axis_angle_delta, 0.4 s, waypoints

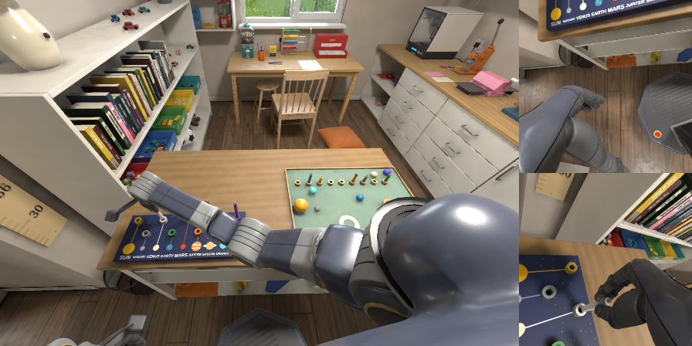R 605 139 125, 1 -3 -100, 92 40 0, 3, tips 15 37 125, 24 53 126, 6 57 126, -10 41 60, -21 40 55. L 187 215 135, -52 -9 -85, -84 -14 53, 96, tips 15 12 123, 21 -106 124, 4 -106 125, -13 -107 122, -28 -104 102. Base. Head -26 48. Camera 103 -34 729, 60 -30 -74, -45 -90 0

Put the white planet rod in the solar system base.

right position: 0.0 0.0 -2.2; rotation: 0.45 -0.89 -0.06 0.2; gripper: 0.0; thumb: 0.0 0.6 -0.2; index: -0.1 -0.3 -0.1; middle: 0.0 -0.5 -0.2; ring: 0.0 -0.1 0.1; little: 0.0 0.0 0.0
left position: 0.0 0.0 0.0
base: 0.0 0.0 0.0
head: 0.1 -0.1
